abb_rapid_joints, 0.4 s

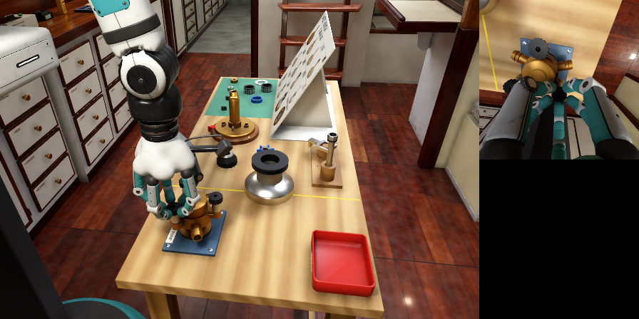R joints -8 36 128 0 16 137, 444 56 103, 0 0 -100, -63 -78 0, 25, tips 0 -22 146, 21 -6 146, 12 17 145, -12 15 144, -20 -6 144. Torso joints 864. Base. Camera 685 -391 529, -20 80 -56, 97 23 -2
MoveAbsJ [-8.1,36.1,128.1,0.4,15.8,136.8], vmax, fine, tool0;
g_MoveTo 25.0;
Set_thumb [0.0,-21.8,145.6];
Set_index [21.1,-6.3,145.6];
Set_middle [11.5,17.2,144.7];
Set_ring [-11.6,15.1,144.4];
Set_little [-19.6,-6.3,144.5];
Set_torso [864.3];
Set_base [0.0,0.0,0.0];

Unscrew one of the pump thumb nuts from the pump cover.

MoveAbsJ [-8.1,36.1,128.1,0.3,15.9,143.5], vmax, fine, tool0;
g_MoveTo 27.0;
Set_thumb [0.0,-23.8,144.6];
Set_index [22.1,-6.3,144.6];
Set_middle [11.6,17.6,145.3];
Set_ring [-12.5,17.4,144.0];
Set_little [-21.7,-7.2,144.5];
Set_base [-0.1,0.0,0.0];
